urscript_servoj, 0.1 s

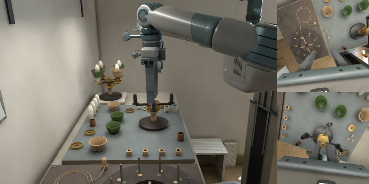R joints 106 21 -101 112 -79 80 -92, 518 -34 184, 0 -1 -100, 0 -100 1, 25. L joints 105 49 -87 100 -78 102 -148, 595 300 294, 0 0 -100, -36 -93 0, 70. Torso joints 740. Base. Camera 760 1056 564, -15 -94 -31, -99 16 -3
servoj([1.8413, 0.3703, -1.7708, 1.9463, -1.3735, 1.3937, -1.6106]) # right
rq_move(205) # right
servoj([1.8337, 0.8538, -1.5178, 1.7469, -1.3556, 1.7817, -2.5895]) # left
rq_move(115) # left
set_torso([0.740])
set_base([0.000, 0.000, 0.0000])

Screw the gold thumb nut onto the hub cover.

servoj([1.8299, 0.3731, -1.7749, 1.9544, -1.3889, 1.3815, -1.6037]) # right
rq_move(255) # right
servoj([1.8337, 0.8548, -1.5177, 1.7482, -1.3556, 1.7816, -2.5892]) # left
set_base([0.000, 0.000, -0.0001])
